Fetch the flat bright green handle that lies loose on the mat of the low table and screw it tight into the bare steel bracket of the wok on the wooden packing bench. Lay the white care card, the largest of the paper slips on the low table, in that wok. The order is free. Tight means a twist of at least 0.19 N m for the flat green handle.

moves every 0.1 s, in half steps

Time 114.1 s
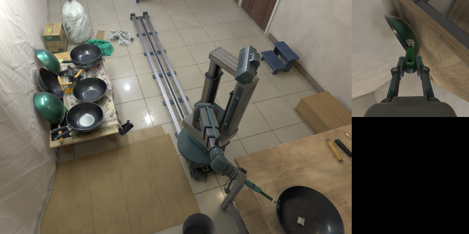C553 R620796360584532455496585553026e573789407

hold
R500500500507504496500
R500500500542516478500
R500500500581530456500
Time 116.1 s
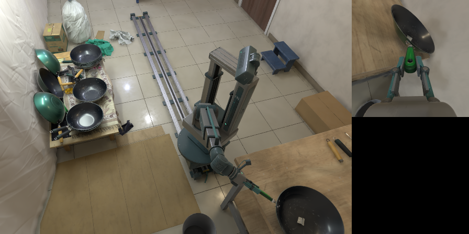C553 R620796360583532455479442421026e573790408

R502500499621544437500
R502500499621544437500
R501502502621544435500
R501502502614542439512
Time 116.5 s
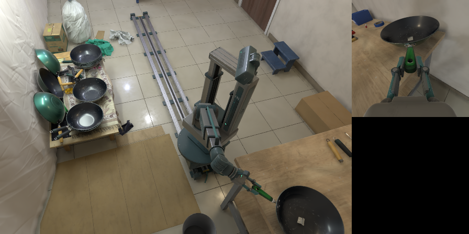C553 R620796360583532455447522418026e573789408

R501500502579528457500
R502500499
R500500500513504494500
R499500498
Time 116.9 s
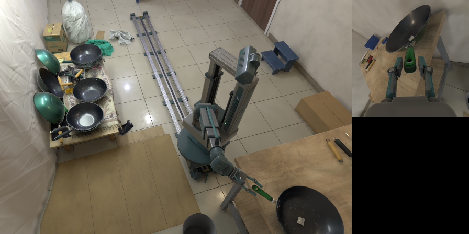C553 R620797360584532455445558439038e573790408

R500500500500500500500
hold
R500500500
hold
hold
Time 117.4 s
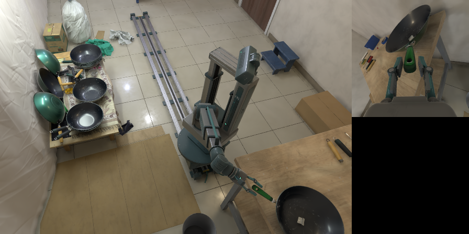C553 R620796360584532455445558439038e573790408

R500500500458484522500
R500500500417468544500
R500500500390458558500
R500500500383456562500
